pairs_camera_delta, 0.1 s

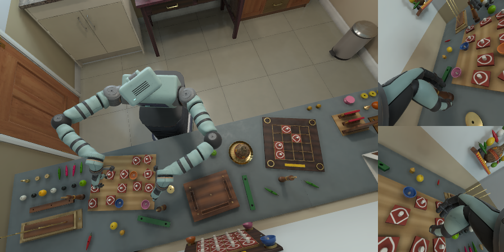R -489 317 1023, 7 35 93, -47 84 -28, 29, tips 12 19 105, 20 60 105, 6 60 105. L -166 366 982, 7 35 94, 58 -78 25, 29, tips 12 -19 105, 20 -60 106, 6 -60 105. Base. Camera 1182, -7 -35 -94

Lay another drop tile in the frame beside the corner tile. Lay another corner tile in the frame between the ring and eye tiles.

R: position x=+0 y=+6 z=+3 rotation rx=+0.0 ry=-0.1 rz=+0.0 grip=+1 thumb thumb_x=+0 thumb_y=+0 thumb_z=+0 index index_x=+0 index_y=+1 index_z=+1 middle middle_x=+0 middle_y=+0 middle_z=+0 | L: position x=-8 y=+0 z=+6 rotation rx=+0.0 ry=-0.3 rz=-0.9 thumb thumb_x=+0 thumb_y=+0 thumb_z=+0 index index_x=+0 index_y=+0 index_z=+0 middle middle_x=+0 middle_y=+0 middle_z=+0 | base forward=+0 left=+0 turn_left=+0.0
